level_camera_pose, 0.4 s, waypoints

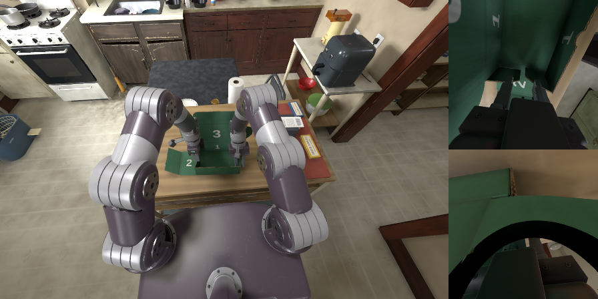R 80 780 400, 9 94 -33, 99 -7 9, 24. L -134 724 423, 0 100 0, 6 0 -100, 43. Base. Head -6 58. Camera 1714, 0 85 53, 100 0 0
R520695350509594467599493509024 L466681356500600500506500400043 B500500500 E500500

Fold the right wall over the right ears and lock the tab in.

R522696350514593466599488510000 L466682356500600500506500400044
